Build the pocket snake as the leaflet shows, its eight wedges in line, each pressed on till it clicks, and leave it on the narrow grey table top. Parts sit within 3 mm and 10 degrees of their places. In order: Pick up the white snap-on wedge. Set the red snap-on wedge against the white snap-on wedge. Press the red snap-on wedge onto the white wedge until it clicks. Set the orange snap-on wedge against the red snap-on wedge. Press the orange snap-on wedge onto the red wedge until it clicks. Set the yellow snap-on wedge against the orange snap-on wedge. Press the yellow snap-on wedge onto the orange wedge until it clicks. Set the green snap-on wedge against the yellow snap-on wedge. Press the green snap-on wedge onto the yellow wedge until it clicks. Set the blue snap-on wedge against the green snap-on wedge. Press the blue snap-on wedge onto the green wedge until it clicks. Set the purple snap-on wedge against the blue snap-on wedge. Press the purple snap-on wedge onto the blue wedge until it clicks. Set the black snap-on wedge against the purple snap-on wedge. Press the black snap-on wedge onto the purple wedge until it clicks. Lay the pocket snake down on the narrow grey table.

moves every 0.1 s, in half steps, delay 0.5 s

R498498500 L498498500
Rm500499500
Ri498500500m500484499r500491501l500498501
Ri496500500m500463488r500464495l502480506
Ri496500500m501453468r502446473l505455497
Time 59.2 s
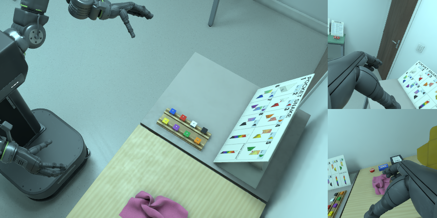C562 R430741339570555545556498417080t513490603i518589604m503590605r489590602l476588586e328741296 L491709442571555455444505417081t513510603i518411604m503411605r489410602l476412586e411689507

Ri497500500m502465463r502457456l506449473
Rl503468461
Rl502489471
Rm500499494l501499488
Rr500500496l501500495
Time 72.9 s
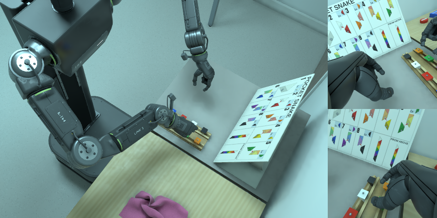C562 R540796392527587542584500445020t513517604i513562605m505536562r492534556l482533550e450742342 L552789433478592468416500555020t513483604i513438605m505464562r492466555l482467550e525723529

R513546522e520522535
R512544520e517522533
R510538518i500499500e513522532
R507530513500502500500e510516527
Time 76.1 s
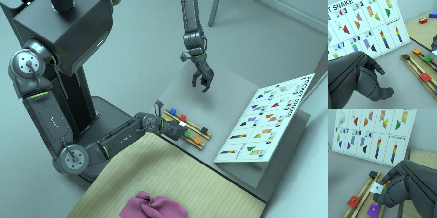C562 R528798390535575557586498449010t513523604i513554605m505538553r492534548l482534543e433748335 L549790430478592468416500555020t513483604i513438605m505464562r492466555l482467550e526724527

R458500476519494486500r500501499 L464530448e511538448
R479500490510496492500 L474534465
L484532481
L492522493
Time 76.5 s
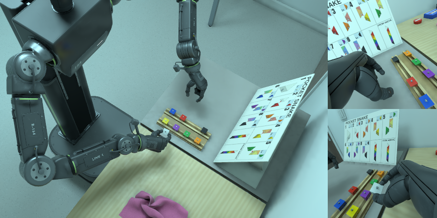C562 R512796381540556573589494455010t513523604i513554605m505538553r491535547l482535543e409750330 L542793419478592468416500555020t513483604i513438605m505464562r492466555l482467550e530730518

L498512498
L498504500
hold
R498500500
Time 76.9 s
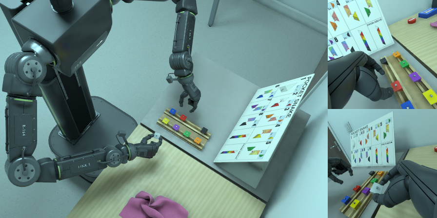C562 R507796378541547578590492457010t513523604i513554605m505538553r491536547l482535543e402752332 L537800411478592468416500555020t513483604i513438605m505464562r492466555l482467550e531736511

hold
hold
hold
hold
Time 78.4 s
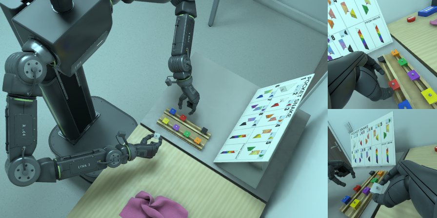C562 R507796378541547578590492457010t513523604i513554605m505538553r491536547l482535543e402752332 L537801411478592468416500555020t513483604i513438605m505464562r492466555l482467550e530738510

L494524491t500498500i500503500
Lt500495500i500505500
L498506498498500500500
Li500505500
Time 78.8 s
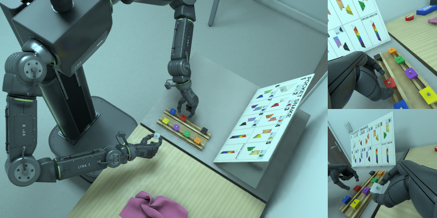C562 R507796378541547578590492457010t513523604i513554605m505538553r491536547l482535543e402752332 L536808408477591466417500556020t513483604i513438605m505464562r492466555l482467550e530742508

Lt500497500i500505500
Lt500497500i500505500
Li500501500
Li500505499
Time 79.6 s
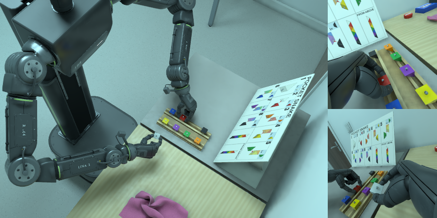C562 R507796378541547578590492457010t513523604i513554605m505538553r491536547l482535543e402752332 L535811407477591465417500556011t513478604i513445606m505464562r492466555l482467550e529745506

L498496500r500500498l501500498
L498480500m500500497r500500498
L498458502r500500498l500500498e511474504
R498498500 L498428502
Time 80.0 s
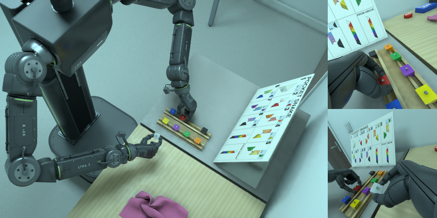C562 R507796378541547578590492457010t513523604i513554605m505538553r491536547l482535543e402752332 L535811407477591465417500556010t513477604i513447605m505464560r492466553l482467548e529745506

L498408502500504498500m500500497r500500498l500500498
R498496500498500502500 L498394500497512495500
L498394500495522489500
R500496498 L498410500492536481500m500499498r499499499l500499499
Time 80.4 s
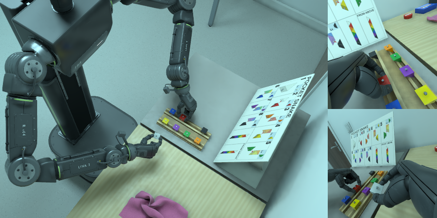C562 R507796378541547578590492457010t513523604i513554605m505538553r491536547l482535543e402752332 L535807407477591465417500556010t513477604i513447605m505463557r492466551l483467546e529743507

L498434500489550476500
L496462501485564468500e505454521
R498498500498500500500 L496482501482574463500
L496494501479582460500r500499499l500499499
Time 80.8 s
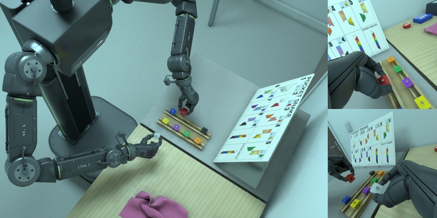C562 R507796378541548578590493457010t513523604i513554605m505538553r491536547l482535543e403751331 L535789407479591466422505562010t513477604i513447605m505463554r492467549l483467544e532735510

L496500499478584458500
L500498500476584456500e540380428
L505498503478586454500e535382408
L506498507480590453500e525418417
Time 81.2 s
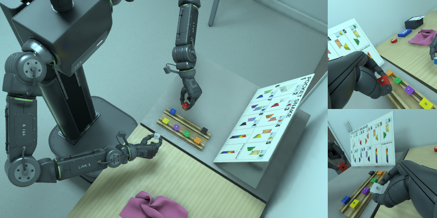C562 R507796377541548578590493457010t513523604i513554605m505538553r491536547l482535543e403751331 L535783407483592465454524585010t513477604i513447605m505462553r491466548l482466544e533727514

L500500508482592453500e515464437
L495502507482594453500e510500453
L493504506482594453500e510524459
L486504493482594453500e509532457
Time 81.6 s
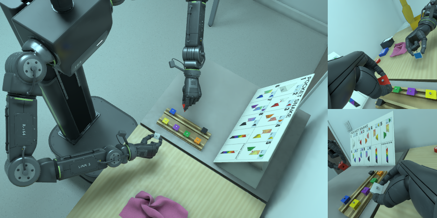C562 R507796377540549577590493457010t513523604i513554605m505538553r491536547l482535543e403750331 L535783406488591459501541591010t513477604i513447605m505462553r492465547l482465543e538710506

L475504477482592453500
L453504455480592453500
L435502436480590453500
Rt500514495 L422500425480588455500
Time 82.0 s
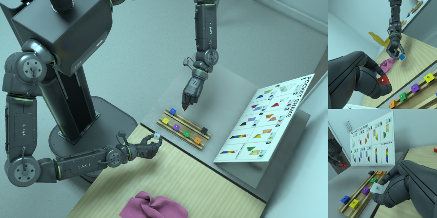C562 R507796377540549577590493458010t513523604i513554605m505538553r491536547l482535543e403750331 L535782407490588454560543568010t513477604i513447605m505462553r492465547l482465543e540707497

L417498420480582457500
L417498420481574461500
L417498420485562468500
L427500430489546476500
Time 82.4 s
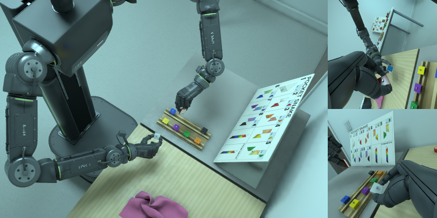C562 R507796377540549577590493457010t513523604i513554605m505538553r491536547l482535543e403751330 L527783399487585448597522512010t513477604i513447605m505462553r492465547l482465543e541710484

L439504444492532483500
L462514465494520489500
L481522488
L497528503
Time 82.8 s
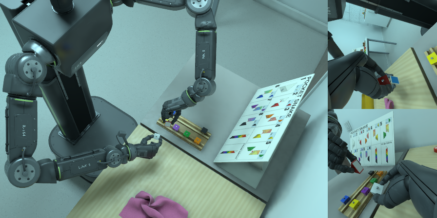C562 R507796377540549578590493457010t512523604i513554605m505538553r491536547l482535543e403751331 L514783386483582446596501472010t513477604i513447605m505462553r492465547l482465543e539708464

L502528510
L502520510
L501510506
hold
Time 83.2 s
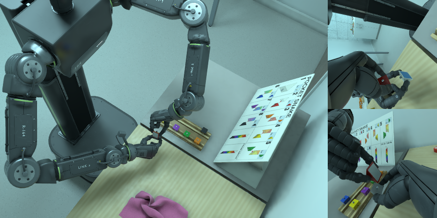C562 R507796377540548578590493457010t512523603i513554605m505538553r491536547l482535543e403751331 L506786378481582446590493457010t513477604i513447605m505462553r492465547l482465543e535709453

hold
Rt502514496
hold
hold
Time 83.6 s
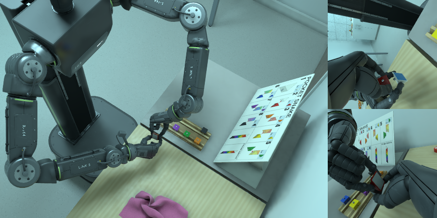C562 R507796377540549578590493458010t512523603i513554605m505538553r491536547l482535543e403751331 L507789379481582445590493457010t513477604i513447605m505462553r492465547l482465543e535711453

hold
hold
L501500504
hold
hold
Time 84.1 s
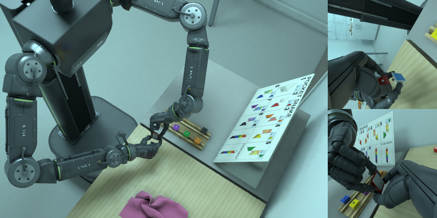C562 R507796377540548578590493458010t512523604i513554605m505538553r491536547l482535543e403751331 L507789379481582446590493458010t513477604i513447605m505462553r492465547l482465543e535711453

hold
L499500504503496497500
L497502505505492495500
L499502504
L499504504
L501504506
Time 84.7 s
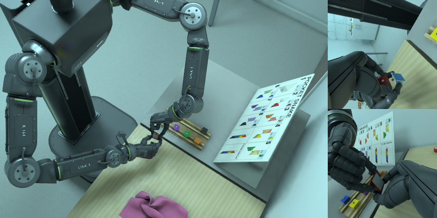C562 R507796377540548578590493458010t512523604i513554605m505538553r491536547l482535543e403751331 L507789379481582446590493458010t513477604i513447605m505462553r492465547l482465543e535711454

L501506506
Rt503514496 L501506506
L501506506
hold
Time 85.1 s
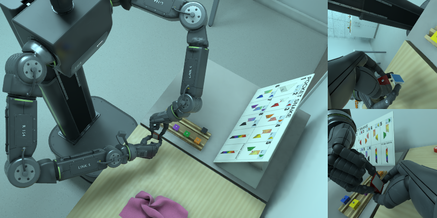C562 R507796377540548578590493458010t512523604i513554605m505538553r491536547l482535543e403751331 L507790380485583447591491460010t513477604i513447605m505462553r492465547l482465543e535710453

hold
hold
Lt501488497i502511497r500499499
L498498502502500500500t500496499i500504499r500499500
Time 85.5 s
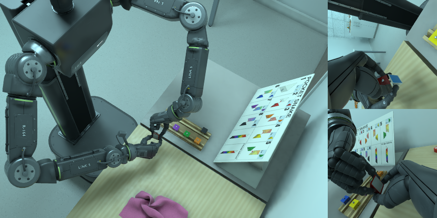C562 R507796377540548578590493458010t513523604i513554605m505538553r491536547l482535543e403751331 L507791380485583447591491460010t513477604i513447605m505462553r492465547l482465543e535711454

Lt500501500i500499500r500501500
Lt500501500i500499500r500501500
Lt500502500i500498500
Lt500502500i500498500
Lt500506500i500494500m500500502r500500501l500500501
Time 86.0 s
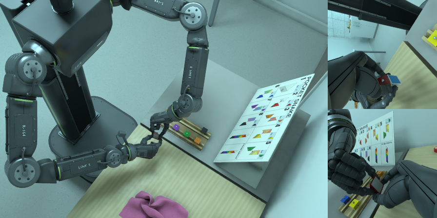C562 R507796377540549578590493457010t513523604i513554605m505538553r491536547l482535543e403751331 L507792380485583447591492461010t512477604i513446605m505462553r492464547l482465543e535711454

Lt500505500i500494500m500501505r500502502l500501501
L501492506t500503500i500495500m500502506r500501505l500502504e500490500
L503484512m500501506l500501503
L504472518500498500500m500500505r500500503l501502503
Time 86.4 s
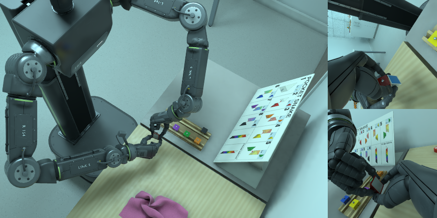C562 R507796377540548578590493458010t513523604i513554605m505538553r491536547l482535543e403751331 L507792380485584448591492460014t512480604i513444605m505462553r492465547l482465543e535711454

L505468523500496502500t501500500r500500502l501501502
Rt500514496 L505470523503484512500r500500502l501501502
L504476520505470523500
L505488513510448539500r500500502l500500501
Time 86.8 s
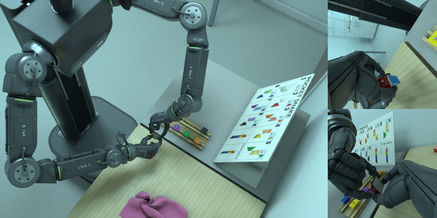C562 R507796377540548578590493458010t513523604i513554605m505538553r491536547l482535543e403750331 L508790381485584448591492460021t512484604i512438605m505464559r492467551l482467546e535709454

L504498507513430550500l500500501
L505502505515418558500
L505506505514412563500
L503504505514410564500l500499501
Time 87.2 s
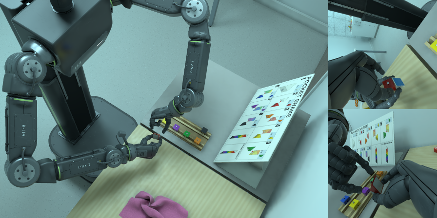C562 R507796377540548578590493458010t513523604i513554605m505538553r491536547l482535543e403750331 L509786384485584447594495466021t513484604i513437606m505464562r492467554l482468548e537707460

L503504505514410564500
L501502504514414563500
L501502504513420559500
L499502504510436547500
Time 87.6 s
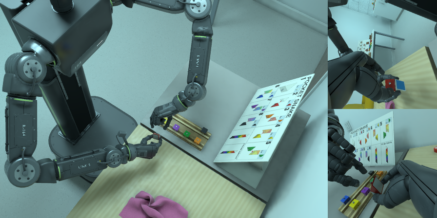C562 R507796377540549578590493458010t512523604i513554605m505538553r491536547l482535543e403750331 L509785385482583447595529514021t513484604i513437606m505464562r492467555l482468549e540715471

L499502504507454533500
L498500502504474518500
hold
Rt502514497
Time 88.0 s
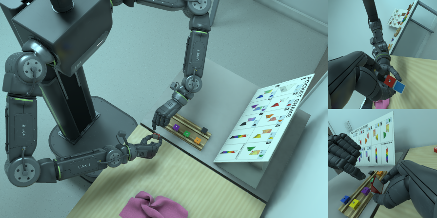C562 R507796377540549578590493458010t512523604i513554605m505538553r491536547l482535543e403750331 L510786385479581444558556559021t513484604i513437606m505464562r492467555l482467550e539726486

hold
hold
hold
hold
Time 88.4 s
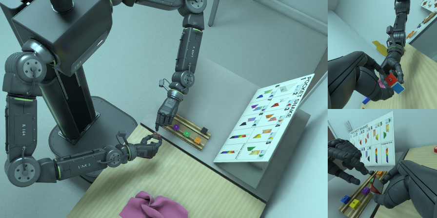C562 R507796377540549578590493458010t512523604i513554605m505538553r491536547l482535543e403750331 L510786386479580443536560571021t513484604i513437606m505464562r492467555l482467550e537733492

L496498499
hold
hold
hold
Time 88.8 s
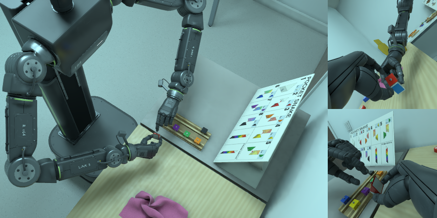C562 R507796377540549578590493458010t513523604i513554605m505538553r491536547l482535543e403750331 L510786385479580443536560571021t513484604i513437606m505464562r492467555l482467550e537733492

hold
Li500499500m500500501
Lt500506501i501492501m499500508
Lt500515501i502486501m498488529
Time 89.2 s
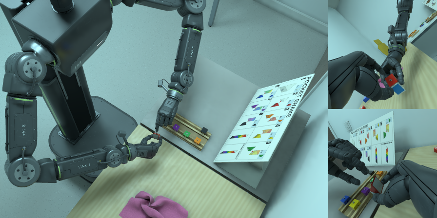C562 R507796377540549578590493458010t513523604i513554605m505538553r491536547l482535543e403750331 L510786385479579443536560571021t513484604i513437606m505464562r492467555l482467550e537733492

Lt500521500i504479499m499469540
Lt500520498i505482498m499451533
Lt500513498i505489499m501458515
Li504495499m502477502
Lm501490499
Lm501496499
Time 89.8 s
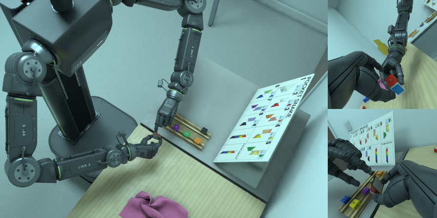C562 R507796377540549578590493458010t513523604i513554605m505538553r491536547l482535543e403750331 L510786385479579443536560571046t513498606i515423606m504454591r492467555l482467550e537733492

hold
L498500500t500490501i500506501m500506500
L498502498500500498500t500485501i500512501m500512500
L495504497t500485500i500512500m500512500
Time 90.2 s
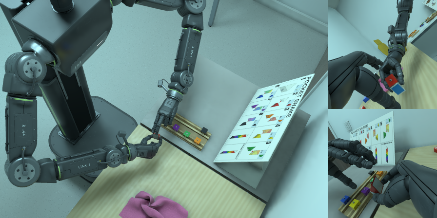C562 R507796377540549578590493458010t513523604i513554605m505538553r491536547l482535543e403750331 L510786385479579443536560571081t513510603i520412605m505413606r492467555l482467550e537733492

L494504493501498496500t500488500i500511500m500512500
L492506492503496495500t500494500i500511500m500512500
L492508490503496493500t500494500i500505500m500505500
L492512490i500504500m500505500
L491514488501498496500t500494500i500501500m500501500
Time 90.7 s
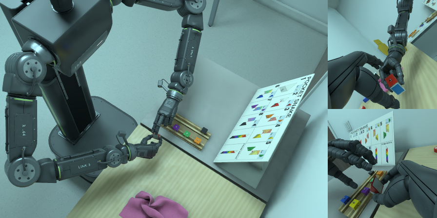C562 R507796377540549578590493458010t513523604i513554605m505538553r491536547l482535543e403750331 L509786385480580443536560571062t513497604i520422605m505421605r492467555l482467550e537733491

L494518489501498496500t501485499i499506500m500506499r500499498l500500498
L494518491t500498500i500502500m500502500r500499500l500501500
L496518493t499504500r500500501l500500501
L498516492l500500501
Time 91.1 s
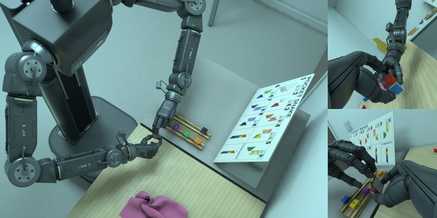C562 R507796377540549578590493458010t513523604i513554605m505538553r491536547l482535543e403750331 L509788383483581444536558573046t513490604i520431605m505430605r492467555l482467550e537735490

L499514494i500499500m500499500
L500510498t500502500
Lt500495500i500505500m500506500
L498502500500500502500i500507500m500510500
